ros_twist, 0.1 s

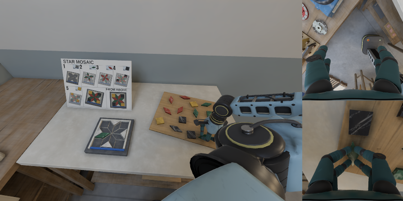R 177 -468 888, 0 0 -100, 76 -65 0, 4, tips 19 -9 129, 19 11 130, -19 11 129, -19 -10 129. L 352 441 1159, 0 0 -100, 0 -100 0, 112, tips 19 66 131, 19 -66 131, -19 -66 131, -19 66 131. Base. Head -40 44. Camera 114 -52 1443, 55 -46 -70, -64 -77 0

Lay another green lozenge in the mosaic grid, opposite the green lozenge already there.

right_twist: {linear: {x: -0.001, y: -0.002, z: 0.008}, angular: {x: 0.00, y: 0.00, z: 0.00}}
right_gripper: {position: 0.000}
right_thumb: {thumb_x: 0.003, thumb_y: 0.046, thumb_z: -0.017}
right_index: {index_x: 0.000, index_y: -0.059, index_z: -0.031}
right_middle: {middle_x: 0.000, middle_y: -0.064, middle_z: -0.026}
right_ring: {ring_x: 0.000, ring_y: 0.057, ring_z: -0.031}
left_twist: {linear: {x: 0.000, y: 0.000, z: 0.000}, angular: {x: 0.00, y: 0.00, z: 0.00}}
left_gripper: {position: 0.112}
left_thumb: {thumb_x: 0.000, thumb_y: 0.000, thumb_z: 0.000}
left_index: {index_x: 0.000, index_y: 0.000, index_z: 0.000}
left_middle: {middle_x: 0.000, middle_y: 0.000, middle_z: 0.000}
left_ring: {ring_x: 0.000, ring_y: 0.000, ring_z: 0.000}
cmd_vel: {linear: {x: 0.000, y: 0.000}, angular: {z: 0.00}}
head: {pan: 0.00, tilt: 0.00}
